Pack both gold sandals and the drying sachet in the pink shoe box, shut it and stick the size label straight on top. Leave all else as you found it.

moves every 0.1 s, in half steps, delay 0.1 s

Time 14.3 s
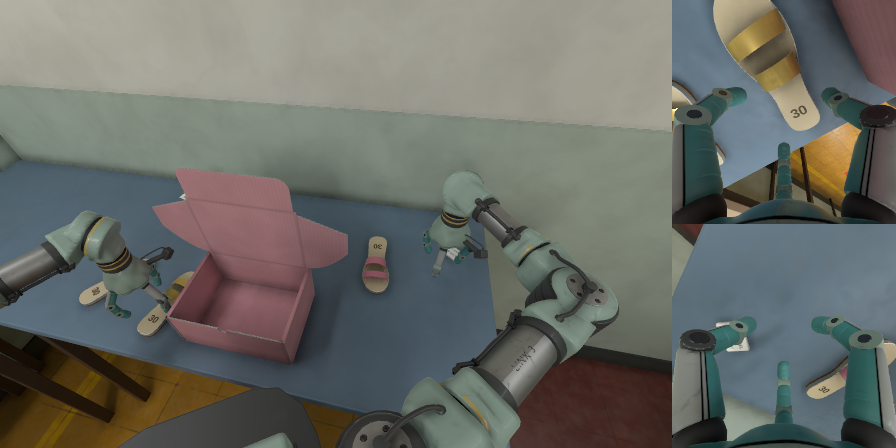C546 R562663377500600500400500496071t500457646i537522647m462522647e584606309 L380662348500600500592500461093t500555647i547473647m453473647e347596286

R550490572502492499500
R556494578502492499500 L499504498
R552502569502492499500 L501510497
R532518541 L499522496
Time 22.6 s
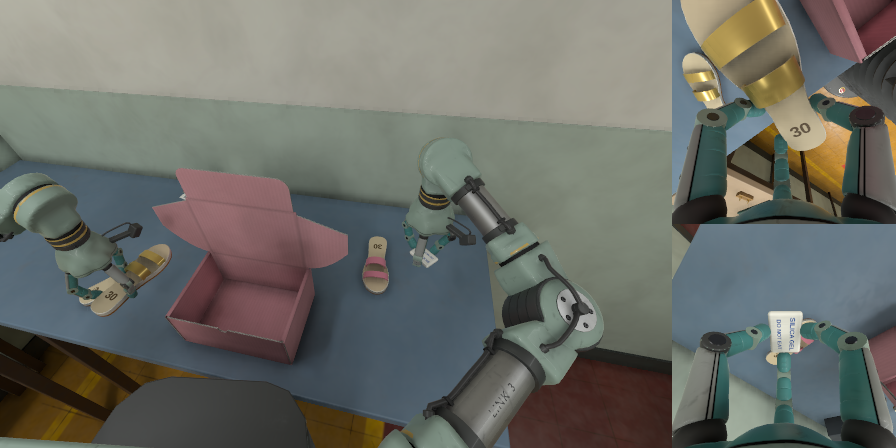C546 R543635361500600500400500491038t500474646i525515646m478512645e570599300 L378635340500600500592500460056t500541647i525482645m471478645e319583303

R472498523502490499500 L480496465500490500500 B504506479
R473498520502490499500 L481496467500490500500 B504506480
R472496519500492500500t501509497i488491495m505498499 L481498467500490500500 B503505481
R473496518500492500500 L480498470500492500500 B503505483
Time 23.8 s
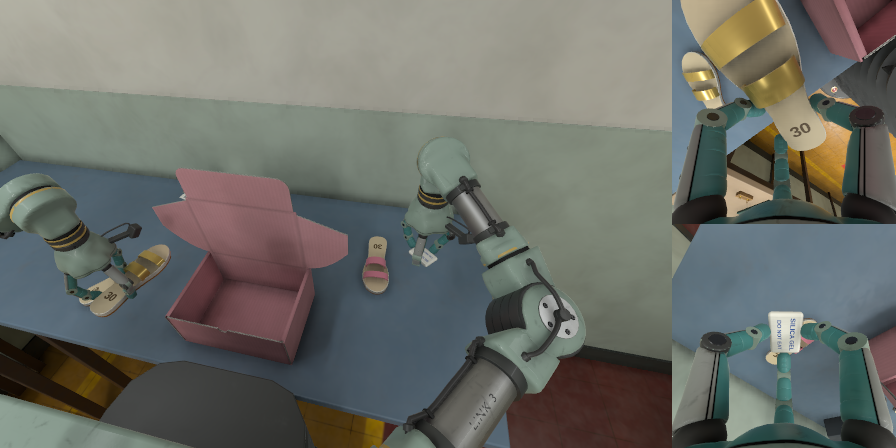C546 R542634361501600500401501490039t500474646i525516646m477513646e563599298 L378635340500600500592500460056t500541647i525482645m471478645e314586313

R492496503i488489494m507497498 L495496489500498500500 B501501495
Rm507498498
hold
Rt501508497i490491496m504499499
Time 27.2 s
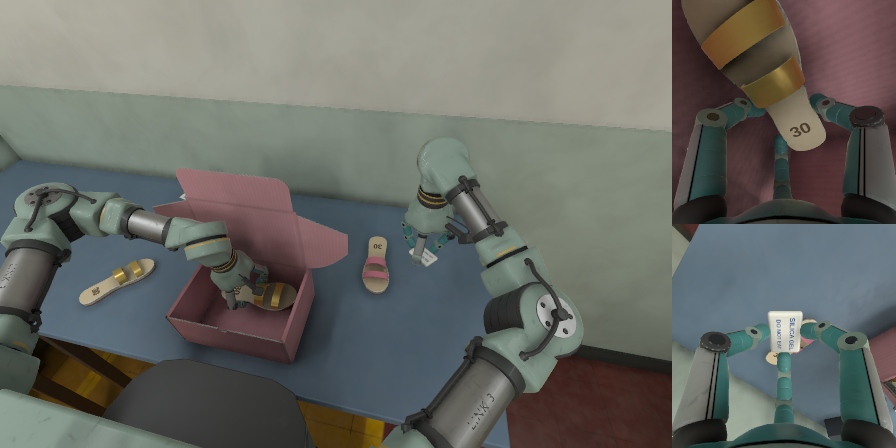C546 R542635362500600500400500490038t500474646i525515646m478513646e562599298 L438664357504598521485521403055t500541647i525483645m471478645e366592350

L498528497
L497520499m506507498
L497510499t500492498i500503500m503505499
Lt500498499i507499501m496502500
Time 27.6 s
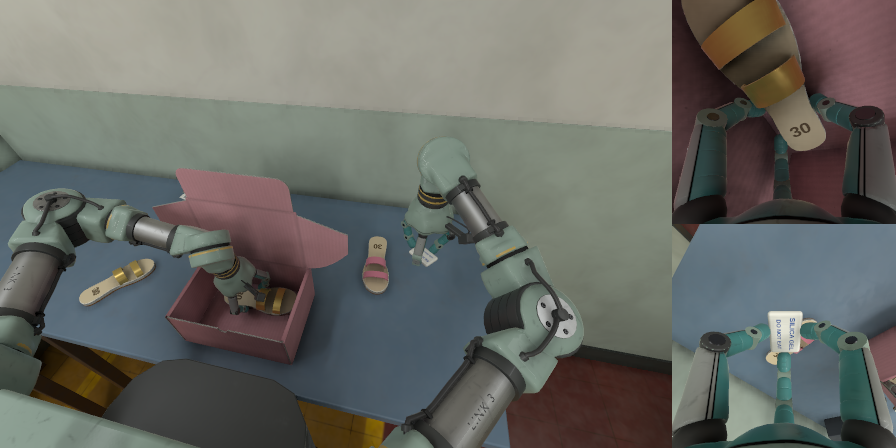C546 R542635362500600500400500490038t500474646i525515646m478513646e562598298 L438669357505598521485521403055t500541647i525483645m471478645e367596351

Rt501510497i488490495m505497498 Lt500503500i512496502m492499501
Lt500503500i513496501m492499501
L498498497t500503500i512497501m492500501
Li509498501m493502501
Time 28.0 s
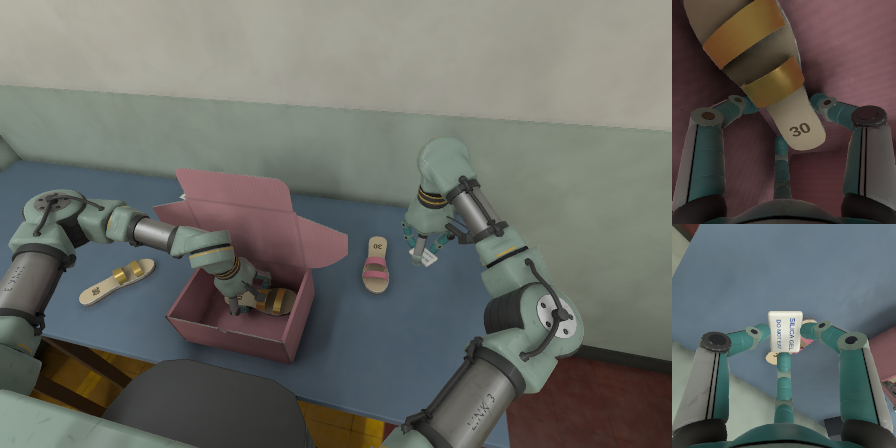C546 R542635362500600500400500490038t500474646i525515646m478512646e562598298 L438670358505598521485521403066t500542646i534479646m466476646e367596351

Rt501507498i492493497m501500500 L498498497500500500500t500503500i505499500m496502500
Lt500503501i502500500m500501500
Ri491492496 Li498501500
Rm502499499 Li496501500m502500500
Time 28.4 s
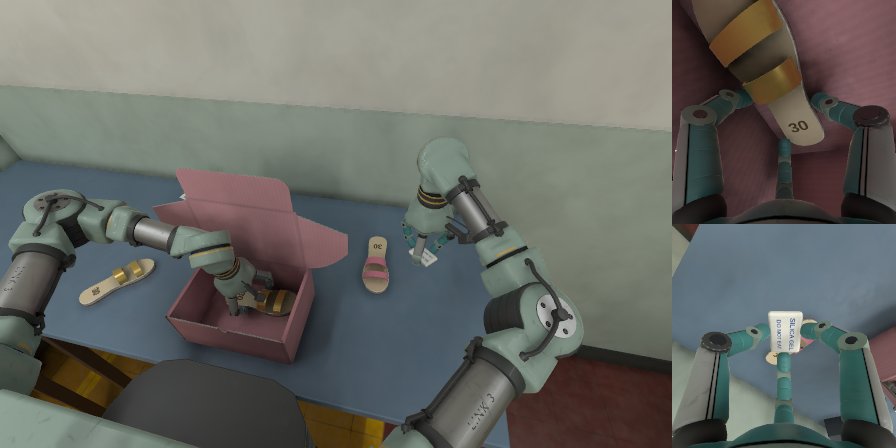C546 R542635362500600500400500490039t500474647i525515646m477513646e562599298 L438669357505598520485521403075t500543646i542477647m460478647e367596351

hold
hold
hold
L499486496
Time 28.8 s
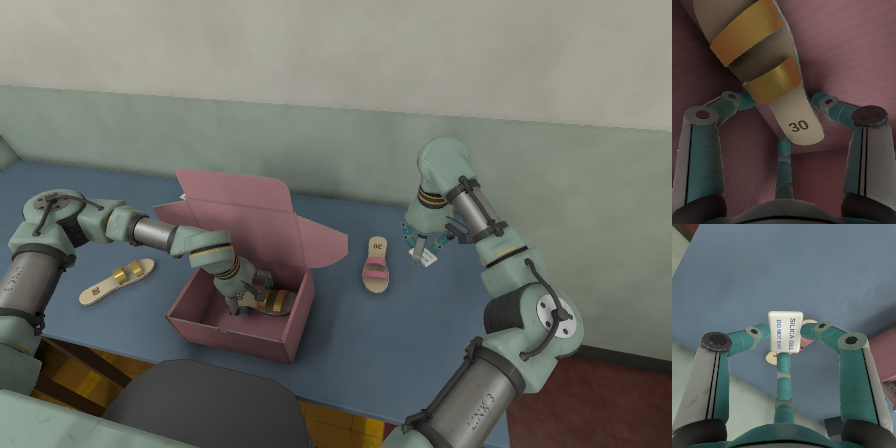C546 R542635362500600500400500490039t500474647i525515646m477513646e562599298 L438669357505598520485521403072t500544647i538477647m462478647e367596351

L498468494
L497436492
L496412491t500499500
L497398488
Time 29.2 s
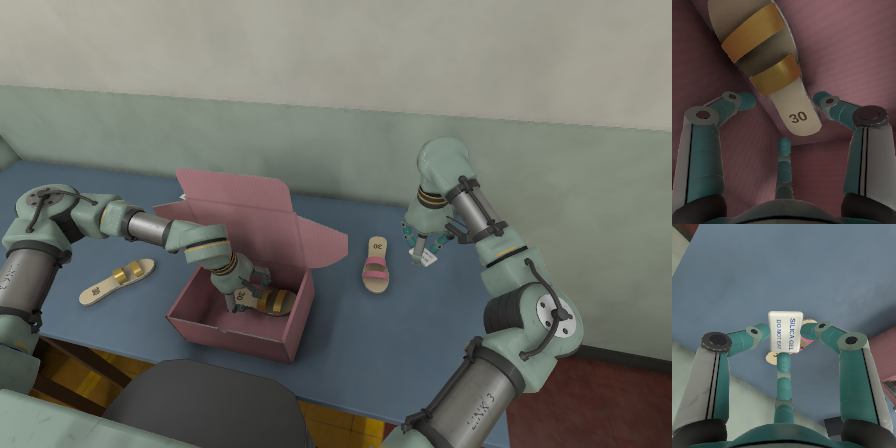C546 R542635362500600500400500490039t500474647i525515646m477513646e562599298 L437663357505598520486521403073t500545647i538477647m462478647e366593350

L497394488e495440489
L495396489500498500500
L487402487497494499500t500504500i504498500m497498500
L459424489496480498500t500510500i509495500m491494500
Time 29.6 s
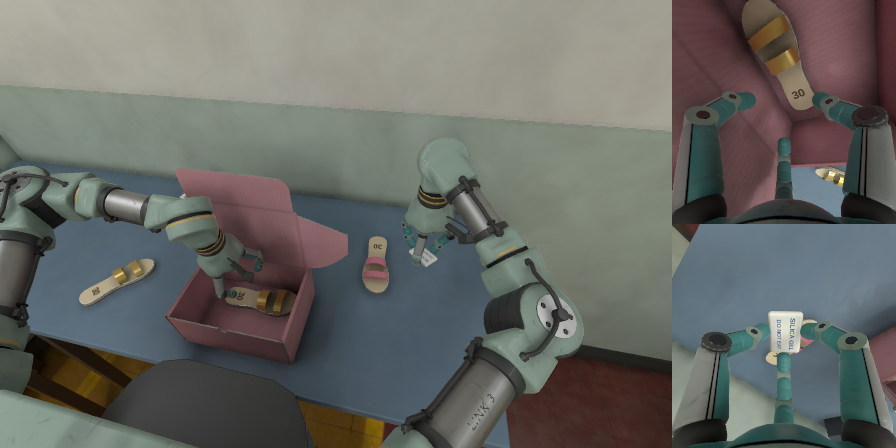C546 R542635362500600500400500490039t500474647i525515646m477513646e562599298 L437644355505598521486521403072t500544647i538478647m462478647e365581348

L427450491494462494500i509495500
L395476493493446493500
L379492494492438491500
L370500495489432490500m499500500
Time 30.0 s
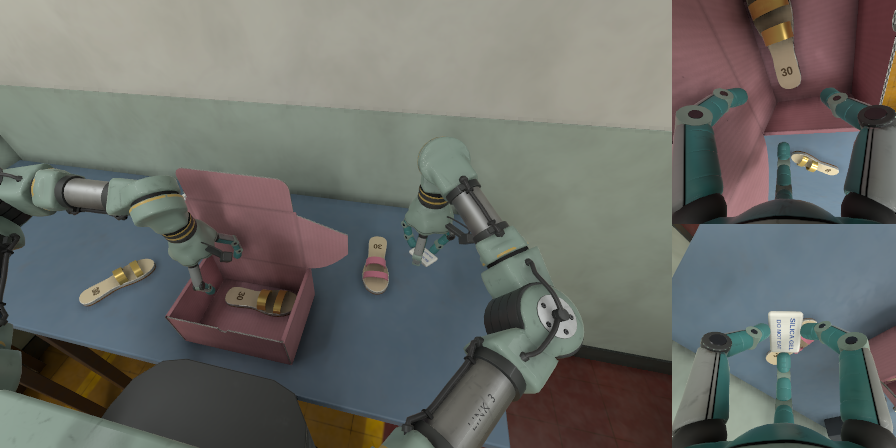C546 R542635362500600500400500490039t500474647i525515646m477513646e562599298 L424636353504598518510518402092t500554647i546473647m454473647e354576343

L371502496489432490500
L370504499490430492500
L373508504491430494500
Rt500507497i492491496m503500499 L373514511492430496500
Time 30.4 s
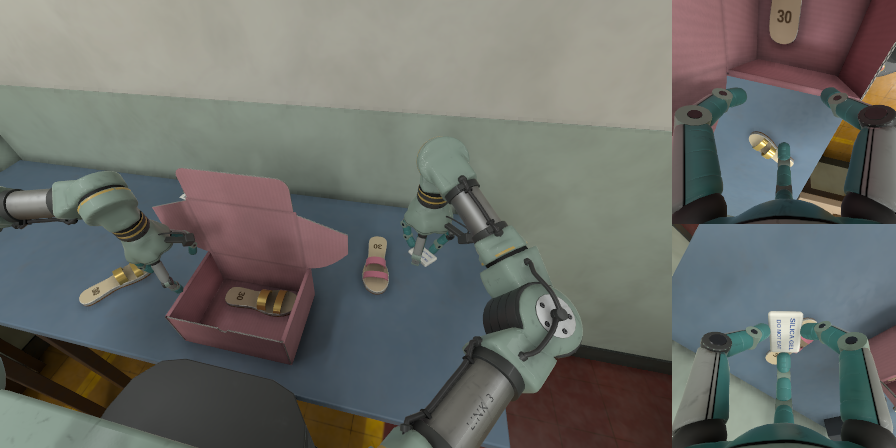C546 R542635362500600500400500490039t500474647i525515646m477513646e562599298 L400637353503599513551510415092t500554647i547472647m453473647e332581332

L375518517492432496500
L376522522492432496500
L377524524492432496500
Rt500509497i490490496m504498499 L377526524492430498500
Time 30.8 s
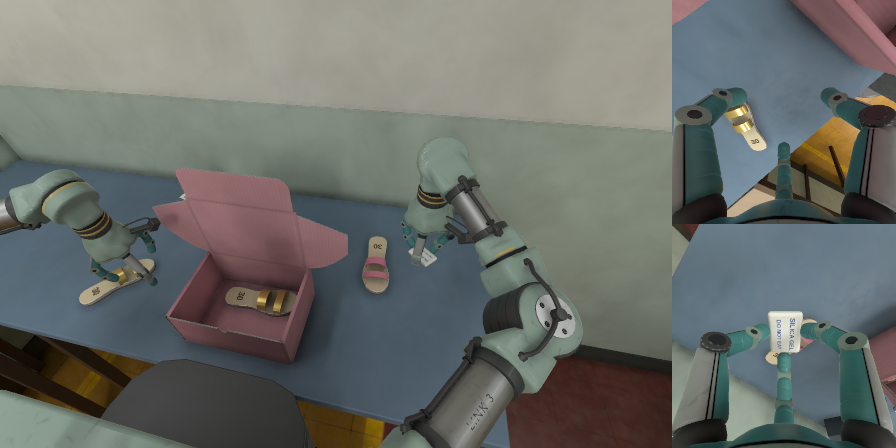C546 R542634362500600500400500490039t500474646i525515646m478513646e562599298 L378641356502600509583503444092t500554647i547472647m453473647e317587319

Rt500510496i489489495m506497498 L378530522492430498500
L383538522492430498500
L386546520493430500500
L391554516493430500500
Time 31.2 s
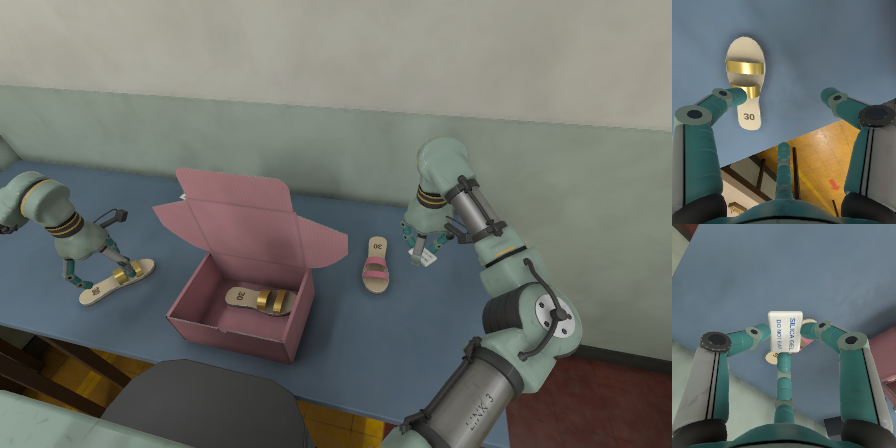C546 R542634362500600500400500490038t500474646i525515646m478513646e562599298 L356647361501600504599499484092t500554647i547472647m453473647e308593307

L399558514494436502500
L429562508497454502500
L462560504498476501500
L488540500
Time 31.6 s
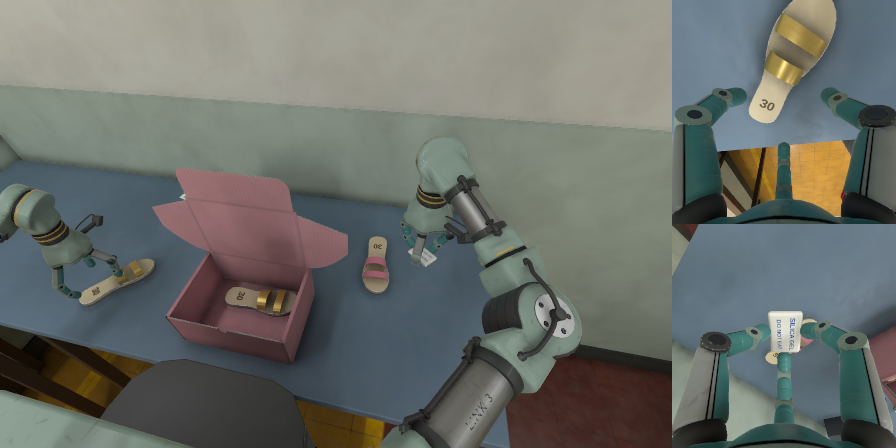C546 R542634362500600500400500490038t500474646i525515646m478513646e562599298 L339658363500600500598500520092t500554647i547472647m453473647e305597302

L499518498501498502500
hold
hold
hold
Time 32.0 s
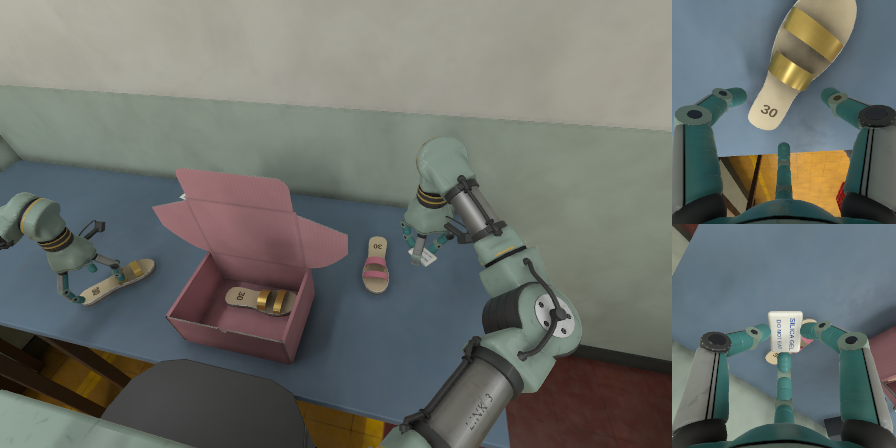C546 R542635362500600500400500490038t500474646i525515646m478513646e562599298 L339662363500600500598500522092t500554647i547472647m453473647e305599301

L502502499
L502508499
L502520499
L502530496
L502538496
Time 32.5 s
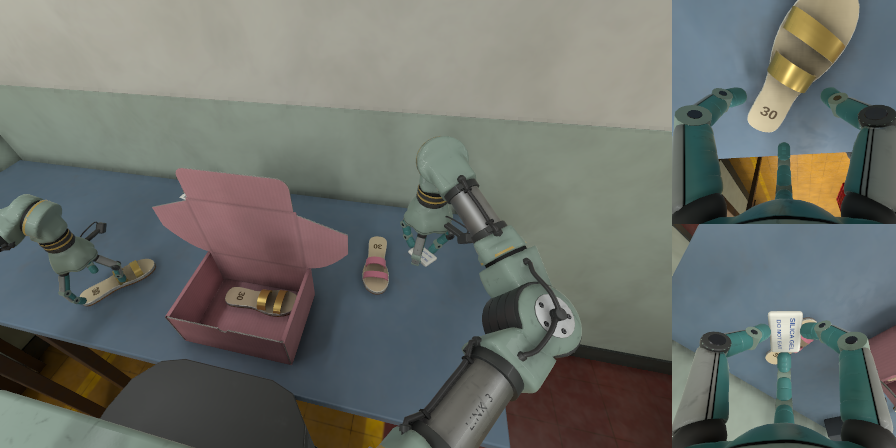C546 R542634362500600500400500490038t500474646i525515646m478513646e562599298 L339664363500600500598500522092t500554647i547472647m453473647e305599302

L502538496
L501530497
L501520497
hold
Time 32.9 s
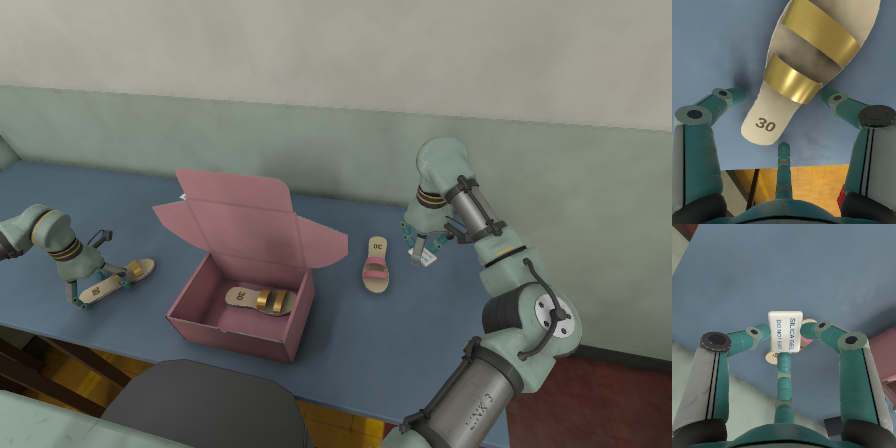C546 R542634362500600500400500490038t500474646i525515646m478513646e562599298 L339671363500600500598500522092t500554647i547472647m453473647e305601302

hold
hold
Lt500492500i493505500m507504500
Lt500489500i490506500m510506500
Lt500489500i490506500m510506500
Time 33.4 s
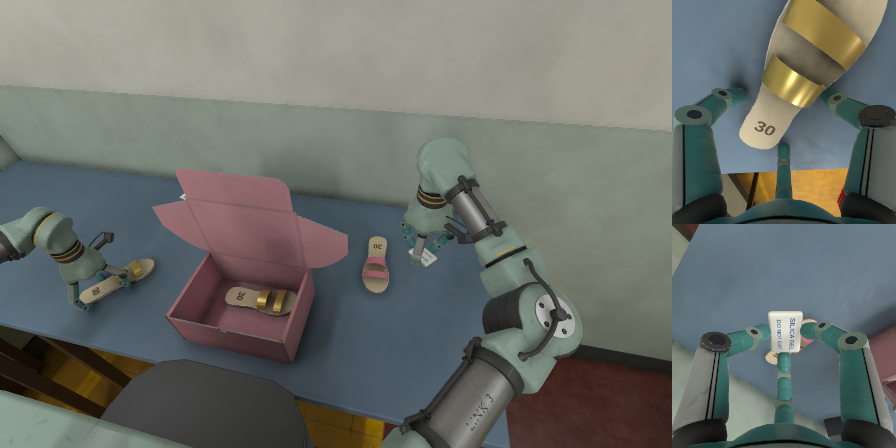C546 R542634362500600500400500490038t500474646i525515646m478513646e562599298 L339672363500600500598500522091t500553647i547472647m453473647e305601302

Lt500488499i490506500m510506500
Lt500488499i490506500m510506500
L501500497t500487500i493504500m510506500
Lt500499499i497502499m502501499
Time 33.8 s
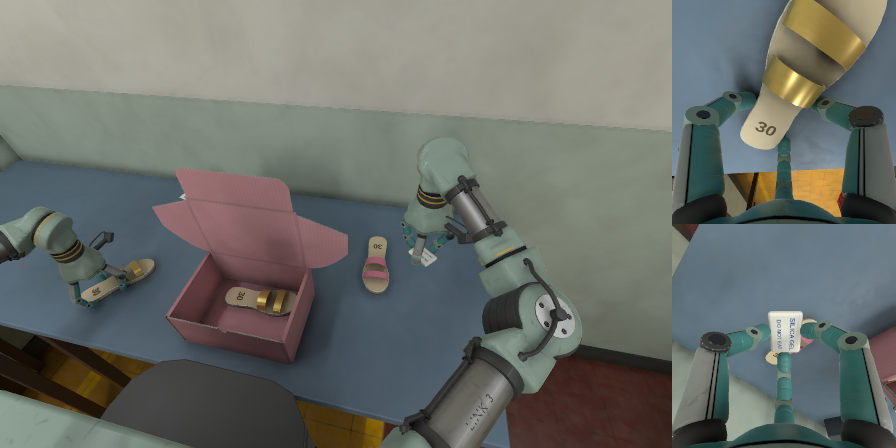C546 R542634362500600500400500490038t500474646i525515646m478513646e562599298 L339672363500600500598500522066t500538647i538478647m464479647e305601302

Lt500497498i492505498m505502498
Lt500494497i487508497m509504497
L501500497t500492498i486509497m511505497
L501490497t500491498i485509496m511505497
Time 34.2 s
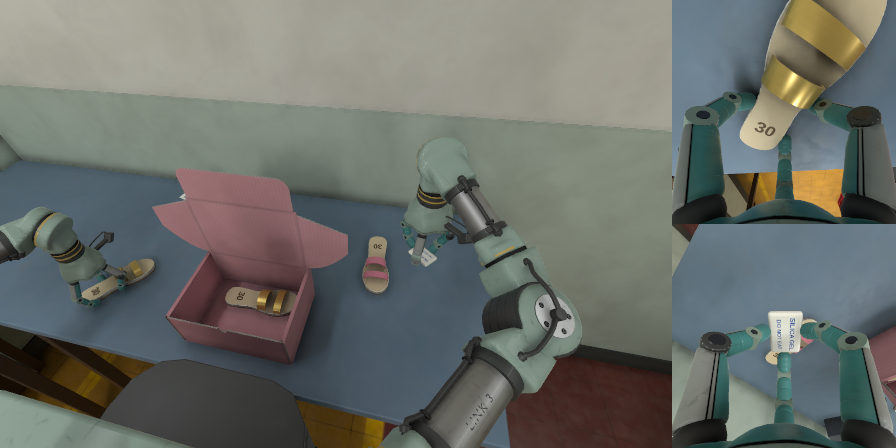C546 R542635362500600500400500490038t500474646i525515646m478513646e562599298 L339672363499600500598500521061t500536646i537478646m467483646e305601302

Rt501509497i488490495 L502472496t500493499i484510497m511503498
L510446493
L523424485
L543412471
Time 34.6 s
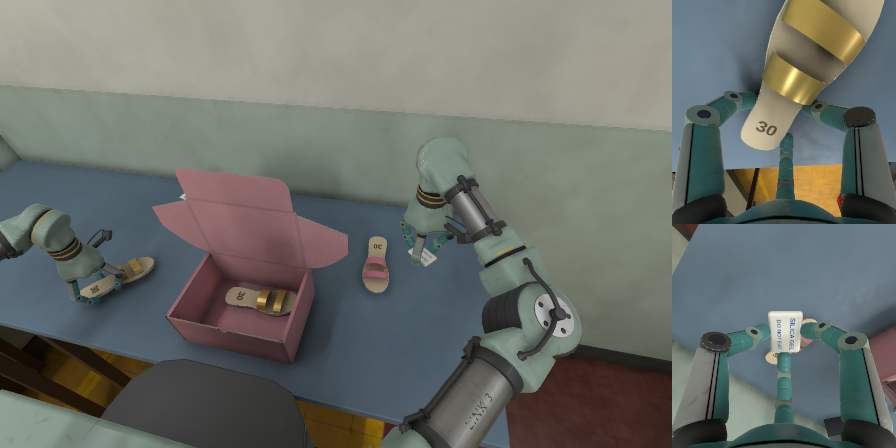C546 R542635362500600500400500490038t500474646i525515646m478513646e562599298 L339669363500600500598500522055t500531645i537480647m469487645e305600302

L562410459
L575410453
L578412451
Rm504497498 L578414451e514470525
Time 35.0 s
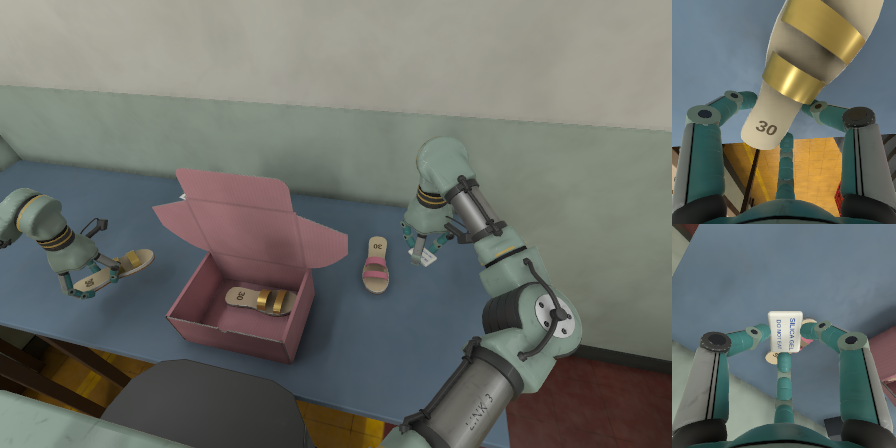C546 R542634362500600500400500490038t500474646i525515646m478513646e562599298 L349654357500600500598500522055t500531645i538480647m469487645e305597302

L578416451e517464530
L567426456
L552442466
L533462478
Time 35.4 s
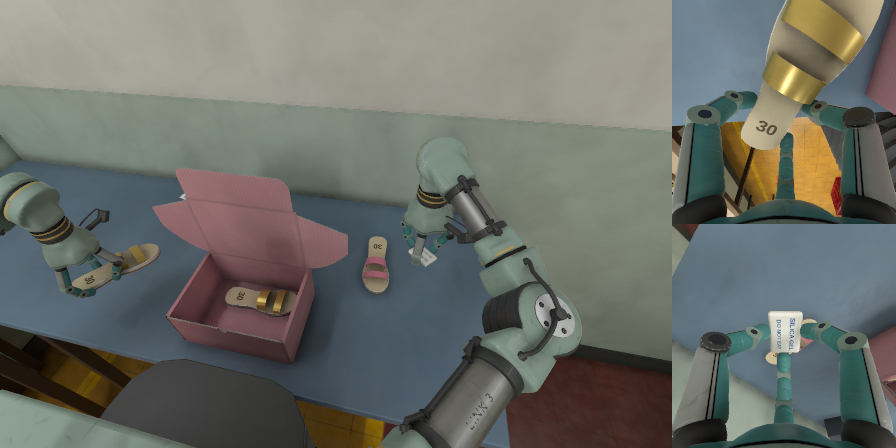C546 R542634362500600500400500490038t500474646i525515646m478512645e562599298 L362639349499600501598500521055t500531645i538480647m469487645e308592306

hold
L506492494
L501496497
hold
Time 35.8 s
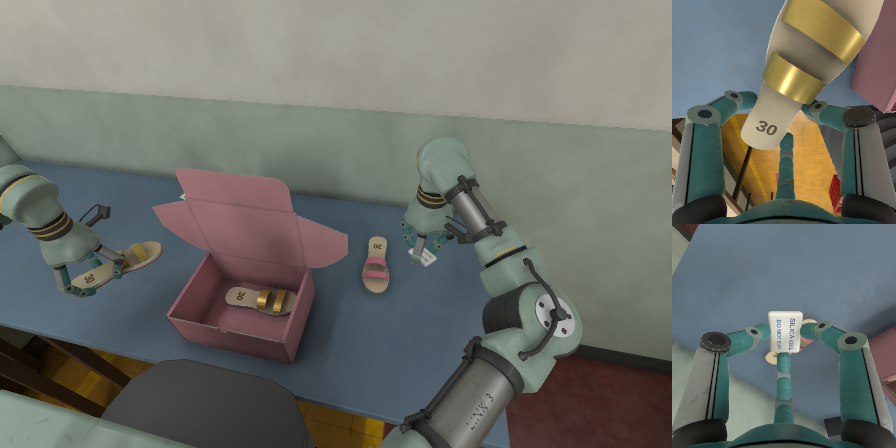C546 R542635362500600500400500490038t500474646i525515646m478512645e562599298 L366635346500600500598500522055t500531645i538480647m469487645e309590308

hold
L520496494499508498500
L543498489497520499500
L577498483493536500500
L606498479490546499500
